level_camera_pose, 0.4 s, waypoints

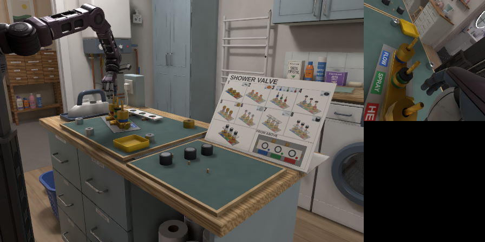R -341 237 1336, 0 100 0, -8 0 -100, 60, tips 13 3 105, 20 75 106, 5 75 106, -8 33 55, -18 33 50. Base. Camera 372, 0 27 96, 100 0 0
R415559584500600500492500400060t500500500i500500500m500500500r500500500l500500500 B500500500

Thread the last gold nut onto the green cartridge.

R415555584500600500570500428059t501500500i500501500
